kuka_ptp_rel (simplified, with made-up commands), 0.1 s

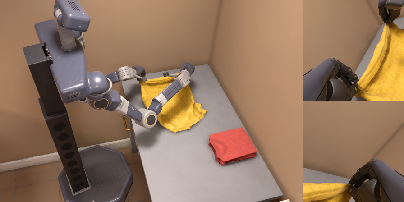R joints 9 47 -37 57 68 -39 -45, 685 21 937, 34 38 -86, 58 64 51, 0, tips 17 46 121, 19 59 126, 4 55 125, -12 51 122, -28 53 110. L joints -86 19 45 110 -65 -98 54, 414 80 937, 20 15 -97, -76 -60 -25, 0, tips 16 -49 120, 23 -58 126, 4 -54 124, -13 -51 121, -28 -52 109. Torso joints 599. Base. Camera -117 -1156 2180, 30 62 -73, 90 -43 0

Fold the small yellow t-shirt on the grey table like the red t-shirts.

R: PTP_REL {A1 -1.68, A2 0.76, A3 -0.09, A4 -2.40, A5 -0.22, A6 0.72, A7 0.43}
L: PTP_REL {A1 0.22, A2 -1.88, A3 0.92, A4 -0.02, A5 1.82, A6 0.62, A7 1.36}
